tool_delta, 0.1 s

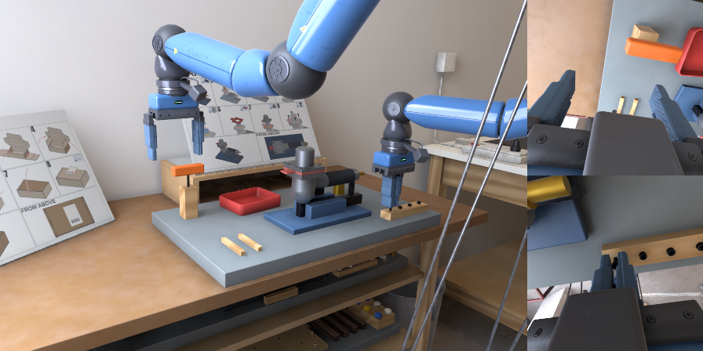R 313 347 1050, 0 100 0, 83 0 55, 9. L -185 217 968, 0 100 0, 84 0 55, 94. Base. Camera 419, 1 27 96, 100 -2 0

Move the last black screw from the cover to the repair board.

R500500505500500500492 L500500500 B500500500
